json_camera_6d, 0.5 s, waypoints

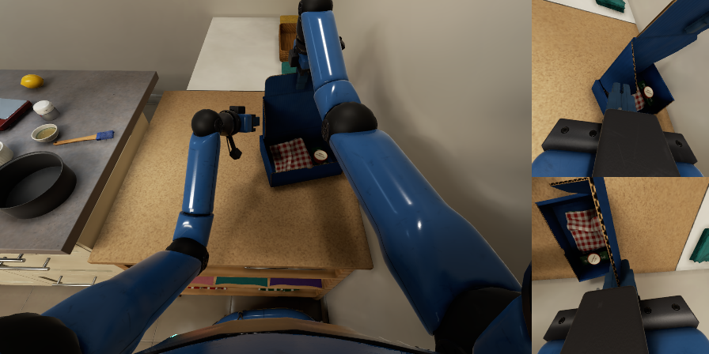R 109 -300 753, -3 43 90, -21 -88 42, 6. L -36 -181 759, 48 -24 85, 88 15 -45, 3. Base. Head -3 54. Camera 752, 0 -58 -81
{"right": {"position": [0.109, -0.300, 0.753], "rotation": [-0.977, 0.178, -0.119, -0.212, -0.883, 0.419], "gripper": 0.006}, "left": {"position": [-0.036, -0.181, 0.759], "rotation": [0.016, -0.959, -0.284, 0.879, 0.148, -0.453], "gripper": 0.003}, "base": [0.000, 0.000, 0.000], "head": [-0.049, 0.950]}

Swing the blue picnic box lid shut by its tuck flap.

{"right": {"position": [0.109, -0.300, 0.754], "rotation": [-0.977, 0.176, -0.117, -0.210, -0.884, 0.417], "gripper": 0.000}, "left": {"position": [-0.058, -0.189, 0.746], "rotation": [-0.268, -0.949, 0.164, 0.757, -0.313, -0.574], "gripper": 0.011}, "base": [0.000, 0.000, 0.000], "head": [-0.049, 0.950]}
